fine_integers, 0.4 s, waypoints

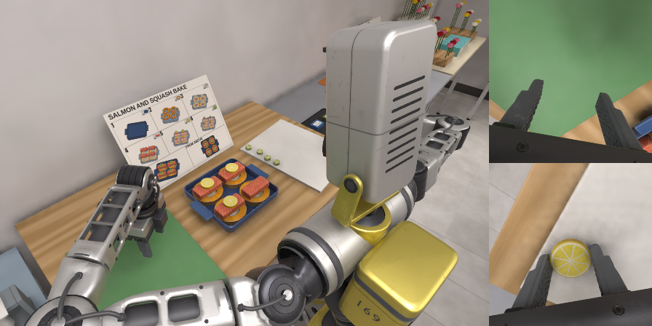R 351 -477 26, 0 0 -100, 58 82 0, 44. L 376 300 122, 0 0 -100, 64 -77 0, 62. Base. Camera -89 412 755, 57 -50 -65, -64 -77 3
35055,-47729,2642,-9492,-29945,30,4418,37581,29990,12166,-29522,-10720,-14,6181,0,0,0

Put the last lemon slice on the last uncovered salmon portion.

35060,-47593,4134,-9492,-29948,24,3801,37580,29992,12166,-29522,-10721,-15,6181,-5,0,0
